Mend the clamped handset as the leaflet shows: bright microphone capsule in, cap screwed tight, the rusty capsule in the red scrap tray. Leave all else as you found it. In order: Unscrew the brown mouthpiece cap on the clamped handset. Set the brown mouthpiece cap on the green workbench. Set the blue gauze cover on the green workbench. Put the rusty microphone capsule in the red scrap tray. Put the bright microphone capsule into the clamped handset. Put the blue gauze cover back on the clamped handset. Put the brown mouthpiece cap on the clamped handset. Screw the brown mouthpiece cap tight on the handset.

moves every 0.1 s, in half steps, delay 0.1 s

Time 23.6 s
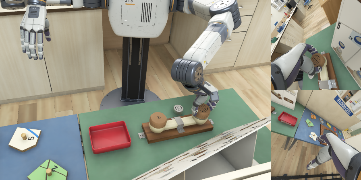C541 R424625440500600500499500400096t515488623i521606624m504606625r487607622l472604602e371613517 L565660405500600500415500447049t514486624i525421625m507421625r490458556l478459551e583597461

L500500500500518500500t500503500i500497500m500497500
L500502500500538500500t500504500i500495500m500495500e516480509
L500500500500560500500t500509499i499490499m500490499r500500503l500500503
L500500500500586500500t500506500i499495500m500494500r500501504l500501503
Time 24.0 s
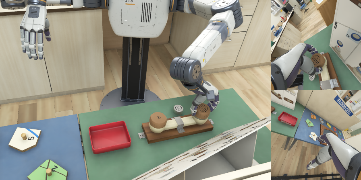C541 R424625440500600500499500400096t515488623i521606624m504606625r487607622l472604602e371613517 L565660405500600500409500459056t514489625i525418626m506417626r490458556l478459551e585595462

L500498500500606500500t501502500i499499500m500499500r500500505l501502506e565462533
L501500502500618500500t501498500m500503500r500501505
L501500502500620500500r500500503l500500503e584474546
L500500500501618502500t500498500r500500502l500500502
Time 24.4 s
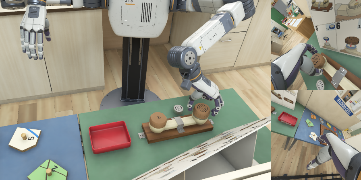C541 R424625440500600500499500400096t515488623i521606624m504606625r487607622l472604602e371613517 L566660405501600500404501526066t515494624i524414625m506413625r490458562l479461557e597589468

L500500500501618502500r500500502l500500502e593500557
L500500500500620500500
L500500500500618500500e586520560
L502498499500608503500r500501501
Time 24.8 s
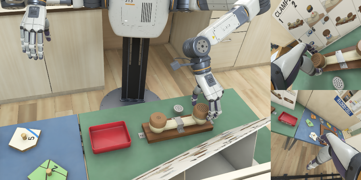C541 R424625440500600500499500400096t515488623i521606624m504606625r487607622l472604602e371613517 L565660405501600501445500584063t515492624i524414625m506414625r490459564l478461559e615588479

L502498499500596503500
L502500499500588503500r500501501e541528530
L500500497500582503500
L500500497500578503500
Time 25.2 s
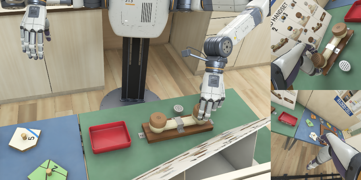C541 R424625440500600500499500400096t515488623i521606624m504606625r487607622l472604602e371613517 L565660405501600500516499599063t515492624i524414625m506414625r490459566l479461559e626593488

L500500497501576502500e515562497
L502500496501580502500e507582485
L502502499500584500500e494584477
Re500498500 L502502499500592500500e475576464
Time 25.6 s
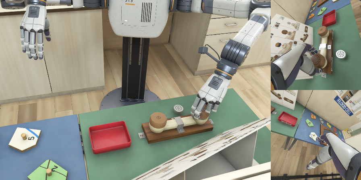C541 R424625440500600500499500400096t515488623i521606624m504606625r487607622l472604602e371613517 L565660405501600500570499571063t515492624i524414625m506414625r490460566l479461559e629604488

L500500500500604500500
L500500500501610502500
L500502500501606502500
L497500500502592499500
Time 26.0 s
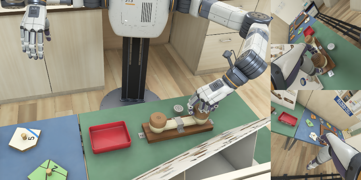C541 R424624440500600500499500400096t515488623i521606624m504606625r487607622l472604602e371613517 L566660405500600500598500519063t515492624i524414625m506414625r490460566l479461559e621616479

L497498500500570497500
L500500500500548497500
hold
hold
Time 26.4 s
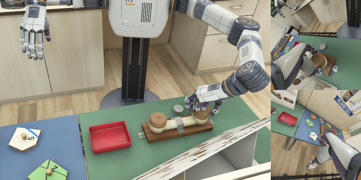C541 R424625440500600500499500400096t515488623i521606624m504606625r487607622l472604602e371613517 L565660405500600500592500460063t515492624i524414625m506414625r490460566l479461559e608617469

L500500500
hold
hold
hold
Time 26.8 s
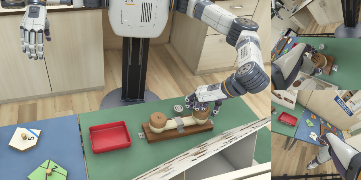C541 R424625440500600500499500400096t515488623i521606624m504606625r487607622l472604602e371613517 L565660405500600500591500458063t515492624i524414625m506414625r490460566l479461559e607617468

L500498500t500495500i500505500m500505500
hold
L500498500500498500500t500495500i500505500m500505500
L500498500500496500500t500496500i500505500m500505500
L500498500500490500500t500501500i500505500m500501500
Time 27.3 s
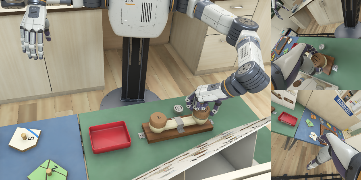C541 R424625440500600500499500400096t515488623i521606624m504606625r487607622l472604602e371613517 L565660405500600500591500458055t515488624i524419626m506418625r490460566l479461559e607617468

L500500500500480500500t500493499i500503499m500503499e524496513
L500500500500460500500t502476496i499510498m500511497r500500497l500500498
L502498499498440501500t504461490i498517497m499518495
L502498499498414501500t504458487i498520496m499520494r500500497l501500497e579496557
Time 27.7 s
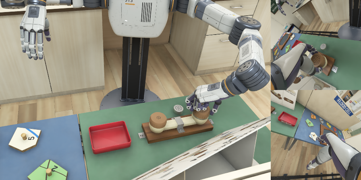C541 R424625440500600500499500400096t515488623i521606624m504606625r487607622l472604602e371613517 L565660405501600500596499471052t515487624i524421625m506420625r490460565l478461559e611616471

L500498500498394501500t504457487i498522496m499522494r500500497
L500498500498390501500i498523496r500500497l501499498e573472569
Re500506497 L500498500498396501500r500500497l501499498
L500498500500406500500t503457486r500500497l500500498
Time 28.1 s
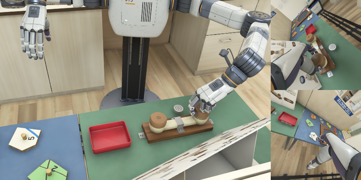C541 R424625440500600500499500400096t515488623i521606624m504606625r487607622l472604602e371613517 L565660405501600500593499537049t516485624i524421625m506421625r490460561l479460556e626614483

L500498500498410501500l500500498
L500498500498412501500r500499497l500500498
L500498500498412501500
L499498498500412500500m500522493l500499498e485470489
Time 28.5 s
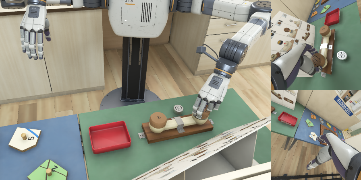C541 R424625440500600500499500400096t515488623i521606624m504606625r487607622l472604602e371613517 L565660405501600500560500580049t515485624i524421625m506421625r490460559l479460553e630607489

L500498500500408500500
L500498500500398500500r499499499
L500498500500388500500e442476448
L500496500500380500500
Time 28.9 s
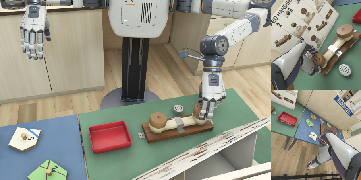C541 R424625440500600500499500400096t515488623i521606624m504606625r487607622l472604602e371613517 L565660405500600500493500600049t515485624i524421626m507421625r490459557l478459551e626602485

L502496499499378498500i497522495r500498499e414480436
L500496500500376497500
L500496500500378497500e403498441
L500498500502380499500e400488451
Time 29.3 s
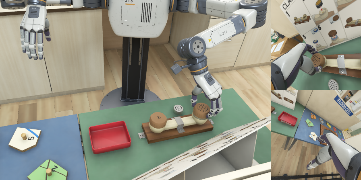C541 R424625440500600500499500400096t515488623i521606624m504606625r487607622l472604602e371613517 L565660405500600500421500562049t515486624i524422625m507421625r490457556l478459551e610599473

L500498500502382499500e396468463
L500496500502392499500e404472472
L500496500502408499500e423486481
L500498500500430500500
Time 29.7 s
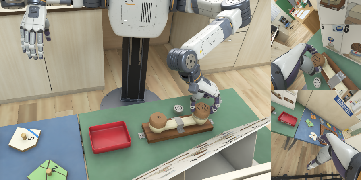C541 R424625440500600500499500400096t515488623i521606624m504606625r487607622l472604602e371613517 L565659405500600500401500486049t515486624i524422625m506421625r490457556l478459551e591595464

L500498500500450500500e466508490
L498500501500474500500
L498500501500490500500
hold
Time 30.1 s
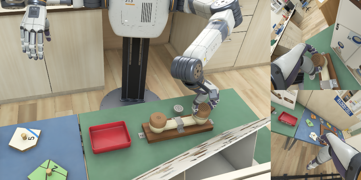C541 R424625440500600500499500400096t515488623i521606624m504606625r487607622l472604602e371613517 L565659405500600500413500451049t515486624i524422625m506421625r490457556l478459551e583595462

L500500500
hold
L500494500500508500500
L500482500500520500500
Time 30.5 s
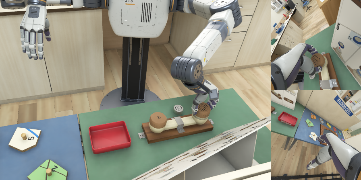C541 R424625440500600500499500400096t515488623i521606624m504606625r487607622l472604602e371613517 L565659405500600500413500450049t515486624i524422625m506421625r490457556l478459551e583596462

L492474503500530500500
L480472507500536500500t506457486l500499500
L457478515500538500500
L430486522500538500500e485474506
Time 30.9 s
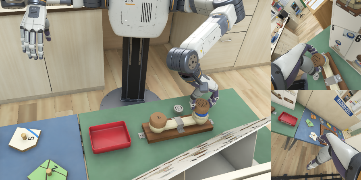C541 R424625440500600500499500400096t515488623i521606624m504606625r487607622l472604602e371613517 L563654406500600500405500470049t516486624i524422625m506421625r490457556l478458551e585592463

L409494530500540500500e467474501
L395498535502542499500e454474501
L393512536500542500500e450482498
L398530535500542500500e449496494
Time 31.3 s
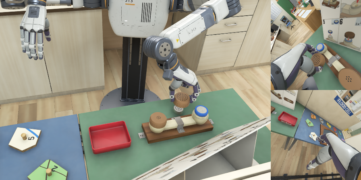C541 R424625440500600500499500400096t515488623i521606624m504606625r487607622l472604602e371613517 L544653412501600500400501498049t517486625i524422625m506421625r490457556l478458551e580587464

L416554527501540502500t503457485e461514490
L436578520501540502500e471530486
L460584513501540502500e486532488
L480574507500540500500
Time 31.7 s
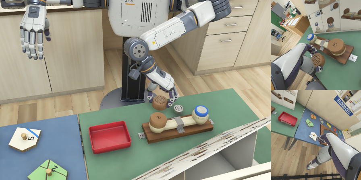C541 R424625440500600500499500400096t515488623i521606624m504606625r487607622l472604602e371613517 L528665417501600500403500526049t517486624i524421625m506421625r490457556l478458551e571588462

L494554502500538500500
L498538501500534500500e524524496
L501522502500526500500t502457486e523514498
hold
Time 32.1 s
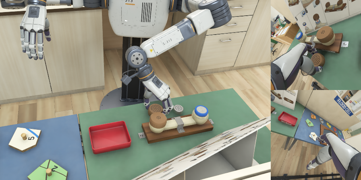C541 R424625440500600500499500400096t515488623i521606624m504606625r487607622l472604602e371613517 L527675417501600500413501549049t517486624i524421625m506421625r490457556l478458551e573593461

L500502500498504501500
L500500500
hold
Lt502467492i498517497m500516496
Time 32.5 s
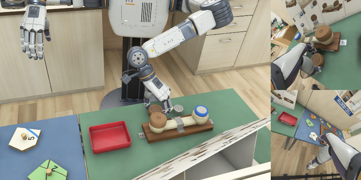C541 R424625440500600500499500400096t515488623i521606624m504606625r487607622l472604602e371613517 L527676417500600500415501553049t515486624i524421625m506421625r490457556l478458551e574594461

Lt500488499i499506500m500506499
L500500500500502500500t500501500i500499500m500499500
Lt500503500i500497500m500497500
L500502500500504500500t500504500i500495500m500495500
Lt500511499i500489499m500489499r500502504l501502503
L500498500500504500500t500507500i500492500m500493500l500501503
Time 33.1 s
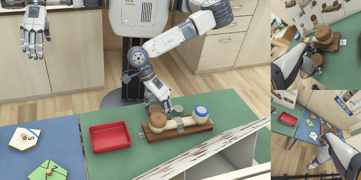C541 R424625440500600500499500400096t515488623i521606624m504606625r487607622l472604602e371613517 L527676417500600500416500554057t515490624i524418626m506418625r490457556l478458551e575594461

L500488500500512500500t500503500i500498500m500498500r500502507l500501504e516502501
L500474500500520500500t500498500r500501504l500501502e529502504
L502456499500526500500r500500504l501502504e536488509
L506436498500530500500t500498500r500500502
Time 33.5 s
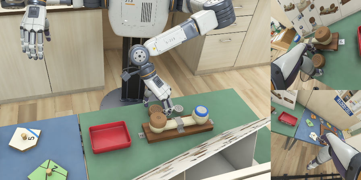C541 R424625440500600500499500400096t515488623i521606624m504606625r487607622l472604602e371613517 L527674417500600500420500560069t515496624i524412626m506412625r490459562l478460555e578594461

L520422493500536500500r500500502l501501503
L541420488500538500500r500500502
L568436479500540500500
L587456471500540500500r500501501l500500501e604484547
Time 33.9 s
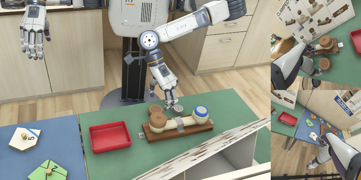C541 R424625440500600500499500400096t515488623i521606624m504606625r487607622l472604602e371613517 L531660416500600500437501577067t515494624i524413626m506412625r490459565l479461559e589587466

L601478466502542499500e607500552
L605490465500542500500e604514554
L602502468500540500500e597524554
L591506470500538500500e582526550
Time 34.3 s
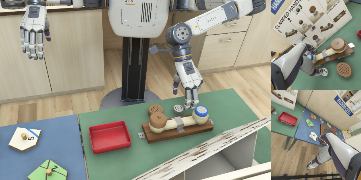C541 R424625440500600500499500400096t515488623i521606624m504606625r487607622l472604602e371613517 L547654411501600500458500591066t515494624i524413626m506412625r490460566l479461559e609587476

L572512477500536500500
L547520484500534500500
L524526493500530500500
L508526497500526500500
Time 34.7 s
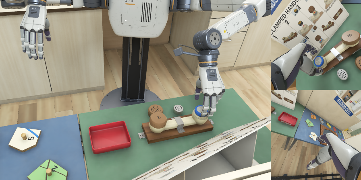C541 R424625440500600500499500400096t515488623i521606624m504606625r487607622l472604602e371613517 L564656405500600500486500599066t515494624i524413626m506412625r490460566l479461560e622592485

L500516500
hold
hold
hold
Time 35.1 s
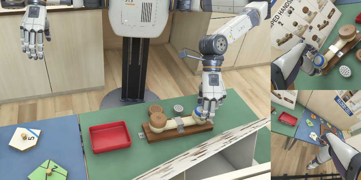C541 R424625440500600500499500400096t515488623i521606624m504606625r487607622l472604602e371613517 L565659405500600500497500600066t515494624i524413626m506412625r490460566l479461560e625595486

hold
Lt500495500i500504500m500505500
hold
L500500500500498500500t500495500i500504500m500505500
Lt500495500i500505500m500505500
L500500500500496500500i500505500m500505500
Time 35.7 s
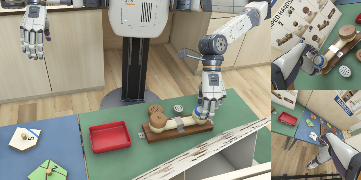C541 R424625440500600500499500400096t515488623i521606624m504606625r487607622l472604602e371613517 L565659405500600500497500600059t515490624i524416626m506416625r490460566l479461560e625595486

Lt500496500i500505500m500505500
L500500500500496500500t500496500i500505500m500505500
Lt500496500i500505500m500505500
L500500500500496500500t500496500i500505500m500505500
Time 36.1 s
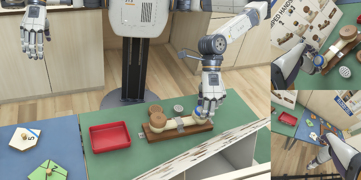C541 R424625440500600500499500400096t515488623i521606624m504606625r487607622l472604602e371613517 L565659405500600500494500600046t515485624i524423626m506423625r490460566l479461560e624595486

Lt500501500i500506500m500505500
L500500500500498500500t500497500i500502500m500501500
L500500500500498500500t500490499i499503499m500502499r500499498l500499498
L500488500t501483497i499504498m500504498r500500497l501500497
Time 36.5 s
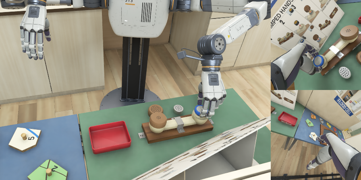C541 R424625440500600500499500400096t515488623i521606624m504606625r487607622l472604602e371613517 L565659405500600500492500600043t515485624i524427626m506427626r490460566l479461560e624595485

L502478503i499506499m500506498r500500497l501500497
L516474516t501486498i499508499m500508498r500500497l501499497
L533480533500502500500t501490498i499508499m500507498r500500497l501500497e532494539
L551486552500504500500t501488498m500507499r500500497l500500498e549500559
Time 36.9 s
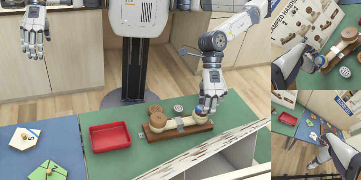C541 R424625440500600500499500400096t515488623i521606624m504606625r487607622l472604602e371613517 L566656406500600500492500600034t515477624i523428625m506429625r490460563l479461556e625594487

L563494566500504500500t501486497i500507499r500500497l500500498
L560510561500504500500l500499498
L548530547500504500500r500499497
L531562530
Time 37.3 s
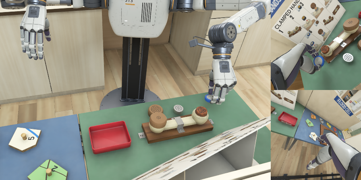C541 R424624440500600500499500400096t515488623i521606624m504606625r487607622l472604602e371613517 L577654418500600499494501600033t515478624i524430625m506430625r490460559l479460553e636596500

L517586517503504500500l500499499
L507588507e506526498
L502572503500502500500t502486497r499499499e499516491
L501550502
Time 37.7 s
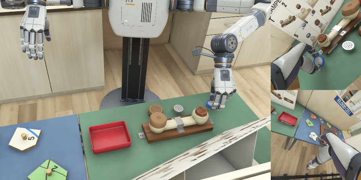C541 R424625440500600500499500400096t515488623i521606624m504606625r487607622l472604602e371613517 L582669422500600500497500600033t515478624i524430625m506430625r491459557l479459552e639603504

L500532500500502500500r499499499l500499499
L500516500
hold
hold
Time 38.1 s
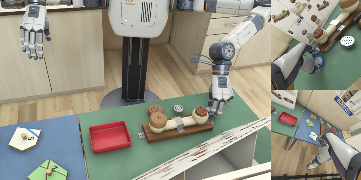C541 R424624440500600500499500400096t515488623i521606624m504606625r487607622l472604602e371613517 L582675422500600500498500600033t514478624i524430625m506430625r490458556l478458551e639604503

L502510499500498500500t501490498i499505499r500499500
Lt500497500i500502500m500502500
L502510499500496500500t500501500i500499500m500499500r500501500
Lt500503500i500497500m500497500r500501500
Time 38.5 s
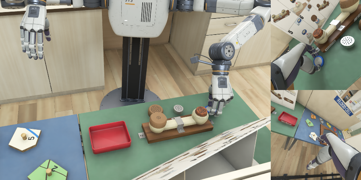C541 R424625440500600500499500400096t515488623i521606624m504606625r487607622l472604602e371613517 L582675422500600500497500600033t514478624i524430626m506430626r490458556l478458551e639604503

L503510500499496498500t501505500i500495500m500495500
L501508502t501514501i500488500m500487500r500500503l500502504
L501496502t502516501m500490500r500501504l500501503
L501482502t502517501r500501507l501502506
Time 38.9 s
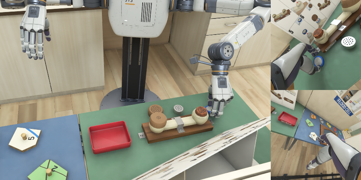C541 R424625440500600500499500400096t515488623i521606624m504606625r487607622l472604602e371613517 L582676422501600500495500600049t513484624i524421626m506420626r490459558l478459553e639604502

L502452499498500501500t502508500l500500503
L499428498t500498500r500500504l500500503
L490412492500502500500t500495500i499500500r500500502l500500502e496468505
L481412484t499495500r500500502e487462492
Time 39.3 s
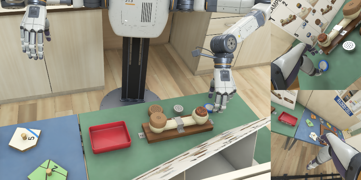C541 R424625440500600500499500400096t515488623i521606624m504606625r487607622l472604602e371613517 L582665422500600500495500600062t515494624i524417625m506417626r490460564l478460557e639603504

L469436470t500497500r500500502e475464471
L457464457500502500500l501500501e466472455
L445490443t500499500e451474437
L438504436500502500500
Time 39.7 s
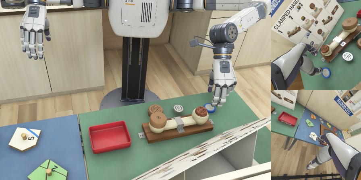C541 R424624440500600500499500400096t515488623i521606624m504606625r487607622l472604602e371613517 L575654415500600500496500600058t515490624i523417625m506417626r490460566l479460559e635596499

L445514446l500501501
L462520463
L483524483
L495526493500502500500
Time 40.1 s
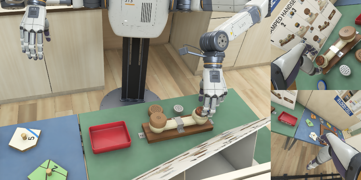C541 R424625440500600500499500400096t515488623i521606624m504606625r487607622l472604602e371613517 L565657405500600500497500600058t515490624i523417625m506417626r490460566l479461560e625593487

L500518500
hold
hold
L500500500
hold
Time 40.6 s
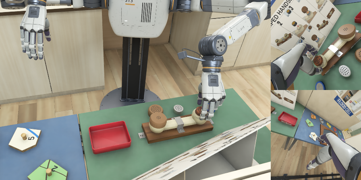C541 R424625440500600500499500400096t515488623i521606624m504606625r487607622l472604602e371613517 L565660405500600500498500600058t515490624i523417625m506417626r490460566l479461560e625595486

Lt500495500i500505500m500505500
L502500499
L502500499498502501500t500495500i500505500m500505500
Lt500496500i500505500m500505500
L500500500500504500500t500496500i500505500m500506500
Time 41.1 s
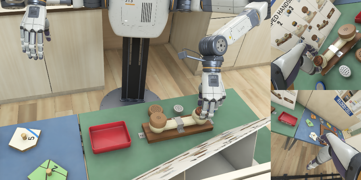C541 R424625440500600500499500400096t515488623i521606624m504606625r487607622l472604602e371613517 L565660405500600500498500600050t515486624i523421625m506421626r490460566l479461560e625595486

Lt500496500i500505500m500506500
L500500500500504500500t500496500i500505500m500506500
Lt500496500i500505500m500506500
L500500500500504500500t500496500i500505500m500506500
